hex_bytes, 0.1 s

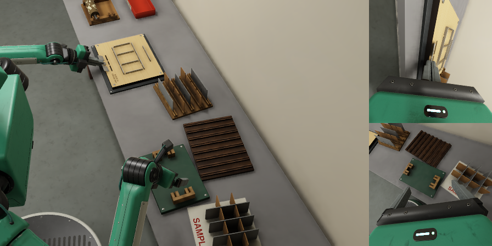R -38 1172 842, 34 77 54, 85 0 -53, 110. L -352 1363 1561, 80 51 32, 47 -86 19, 1. Base. Camera 1399, 1 75 67, 100 -1 0

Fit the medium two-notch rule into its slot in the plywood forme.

8008008008008008000058028247EA800800800FF6800800800
